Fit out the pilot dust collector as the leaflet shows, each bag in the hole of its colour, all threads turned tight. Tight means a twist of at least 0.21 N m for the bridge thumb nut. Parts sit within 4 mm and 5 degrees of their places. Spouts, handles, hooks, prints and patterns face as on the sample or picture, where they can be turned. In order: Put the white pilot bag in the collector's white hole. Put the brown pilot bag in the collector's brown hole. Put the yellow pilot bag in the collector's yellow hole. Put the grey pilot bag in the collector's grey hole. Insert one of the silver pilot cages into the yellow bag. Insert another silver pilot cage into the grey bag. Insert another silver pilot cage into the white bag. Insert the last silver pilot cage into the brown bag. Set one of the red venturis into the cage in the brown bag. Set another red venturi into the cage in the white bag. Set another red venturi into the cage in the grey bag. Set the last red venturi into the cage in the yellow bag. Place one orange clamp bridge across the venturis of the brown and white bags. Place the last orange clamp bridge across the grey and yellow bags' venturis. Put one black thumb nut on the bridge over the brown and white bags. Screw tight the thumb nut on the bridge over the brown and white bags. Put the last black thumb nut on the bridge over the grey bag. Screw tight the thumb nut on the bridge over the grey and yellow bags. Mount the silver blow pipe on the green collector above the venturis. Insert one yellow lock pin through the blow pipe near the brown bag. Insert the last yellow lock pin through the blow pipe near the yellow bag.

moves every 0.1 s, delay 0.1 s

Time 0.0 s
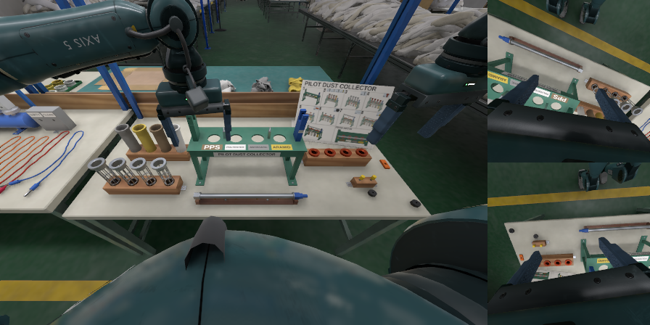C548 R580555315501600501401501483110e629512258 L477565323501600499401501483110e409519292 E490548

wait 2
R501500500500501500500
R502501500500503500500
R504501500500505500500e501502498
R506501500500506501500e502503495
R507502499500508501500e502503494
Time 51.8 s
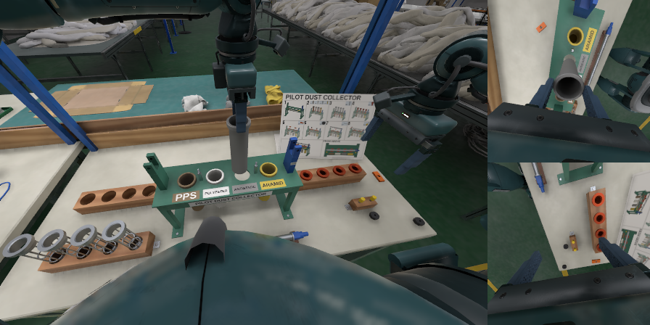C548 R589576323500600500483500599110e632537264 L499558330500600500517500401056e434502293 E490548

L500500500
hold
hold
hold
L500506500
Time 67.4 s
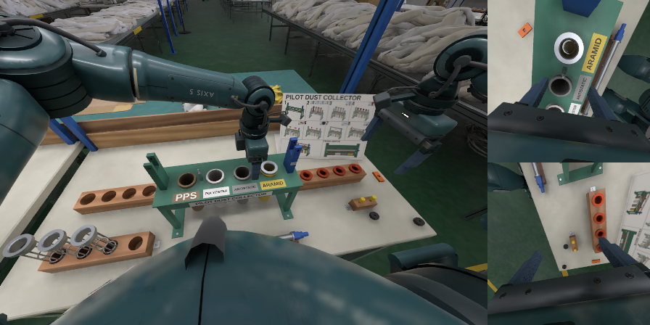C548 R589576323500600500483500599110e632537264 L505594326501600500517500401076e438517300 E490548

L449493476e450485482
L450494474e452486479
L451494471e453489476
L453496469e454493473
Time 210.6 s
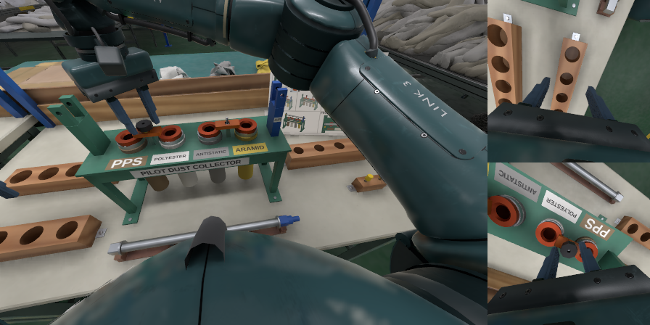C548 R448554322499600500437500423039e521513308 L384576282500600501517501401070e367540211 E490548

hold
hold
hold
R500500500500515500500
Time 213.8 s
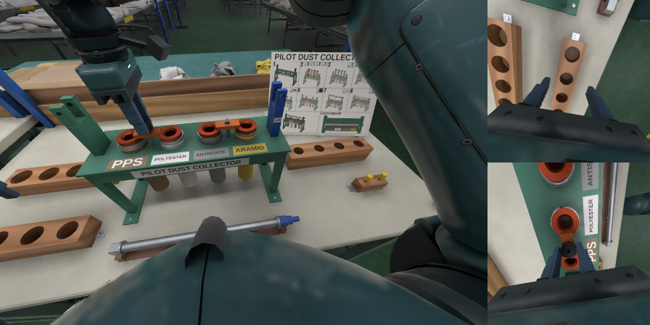C548 R448554322500600500521501402029e519494296 L384576282500600501517501401070e367540211 E490548

hold
hold
hold
R500500500500502500500
R500500500500516500500
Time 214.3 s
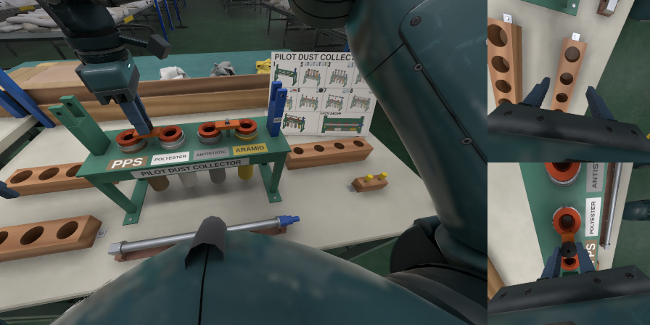C548 R448554322500600500533501406029e519495296 L384576282500600501517501401070e367540211 E490548

R500500500500529500500
R500500500500524500500
hold
hold
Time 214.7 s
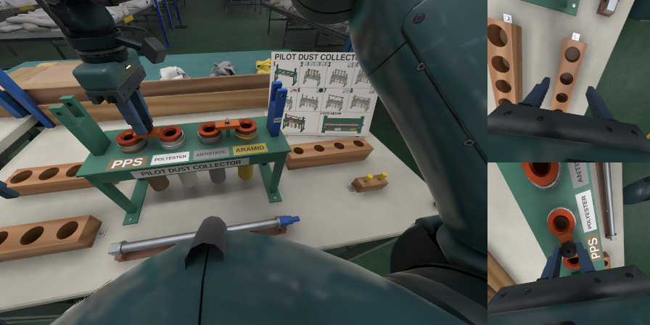C548 R448554322500600501508501400029e519493295 L384576282500600501517501401070e367540211 E490548

hold
R500500500500502500513
hold
hold
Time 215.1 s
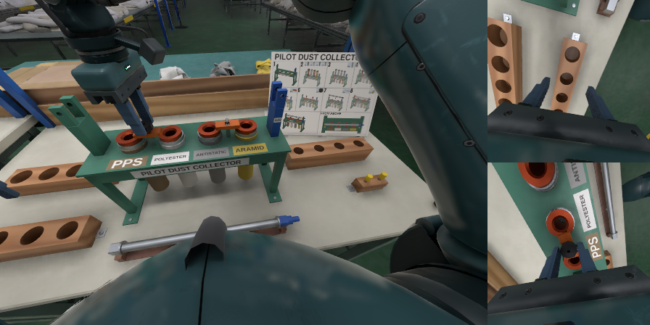C548 R448554322500600501505501400037e518493295 L384576282500600501517501401070e367540211 E490548

hold
R500496500500499500500
R500489500500497500500
R506485499500496500510
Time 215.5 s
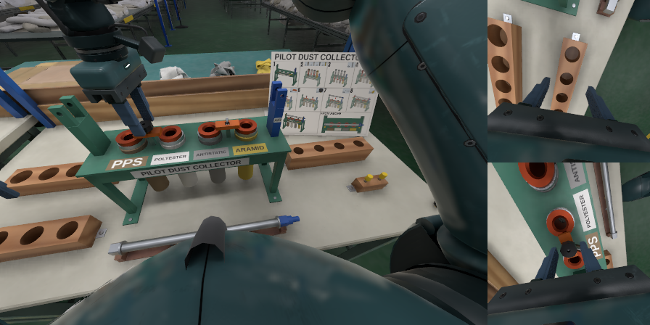C548 R448553322500600501505501400042e518493295 L384576282500600501517501401070e367540211 E490548

R516489498500496500500
R530494497500495500500
R544497495500493500500
R553498493500491500500
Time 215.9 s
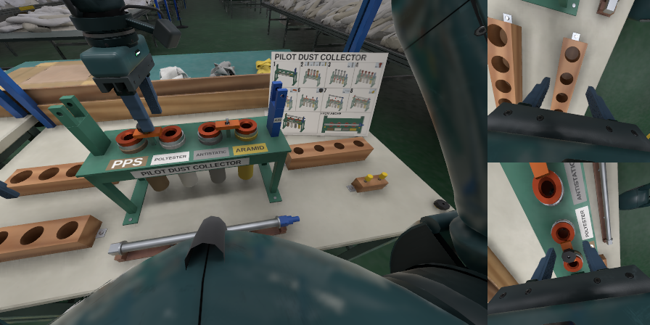C548 R457549321500600501513501401052e526489295 L384576282500600501517501401070e368540211 E490548

R556499492500489500500
R556501492500487500500
R557502492499486499500
R557502493499484499500
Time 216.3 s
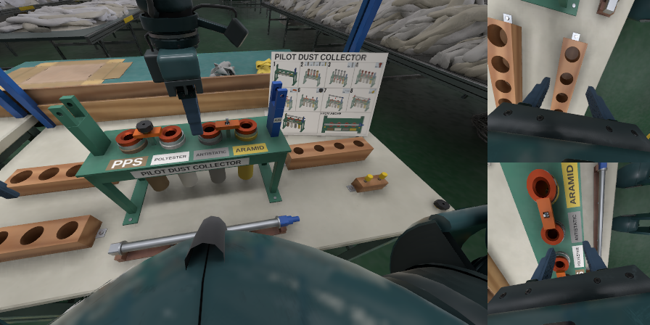C548 R480549318499600501529501404052e549481296 L384576282500600501517501401070e367540211 E490548

R555502493500482499500
R552502493500481499500
R548502494500480499500
R544502495500480499500
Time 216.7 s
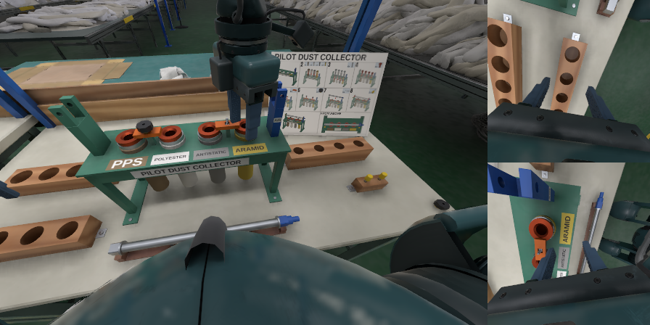C548 R503550315499600501553501415052e573482295 L384576282500600501517501401070e367540211 E490548

R540502495500480499500
R538502496499480499500
R536502496499481500500e535514490
R535503496500481500500
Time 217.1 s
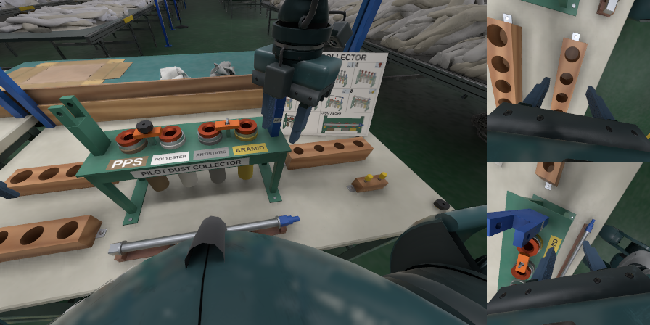C548 R520551313499600500575501434052e591488293 L384576282500600501517501401070e367540211 E490548

R534502496500480499500
R532503497500480499500
R531504497500481500500
R530504497500481500500
